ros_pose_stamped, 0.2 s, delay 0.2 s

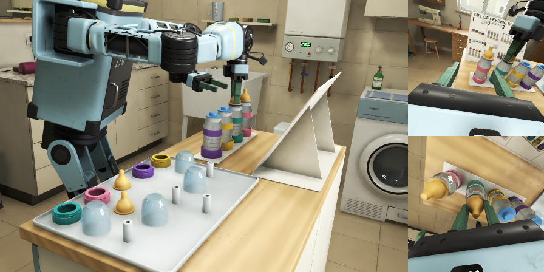R 502 -63 158, 1 -1 -100, 25 -97 1, 35. L 437 117 161, 89 -42 -18, -43 -90 -1, 74. Base. Camera 509 -1300 416, -8 95 -31, 99 10 5
right_pose: {position: {x: 0.5017, y: -0.0627, z: 0.1580}, orientation: {x: 0.992, y: 0.124, z: 0.003, w: 0.004}}
right_gripper: {position: 0.0346}
left_pose: {position: {x: 0.4366, y: 0.1167, z: 0.1613}, orientation: {x: 0.749, y: -0.171, z: 0.625, w: 0.139}}
left_gripper: {position: 0.0740}
base: {forward: 0.0000, left: 0.0000, turn_left: 0.000}

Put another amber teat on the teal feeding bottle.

right_pose: {position: {x: 0.5017, y: -0.0627, z: 0.1538}, orientation: {x: 0.992, y: 0.124, z: 0.003, w: 0.004}}
right_gripper: {position: 0.0000}
left_pose: {position: {x: 0.4367, y: 0.1169, z: 0.1614}, orientation: {x: 0.749, y: -0.171, z: 0.625, w: 0.139}}
base: {forward: 0.0002, left: 0.0000, turn_left: 0.000}
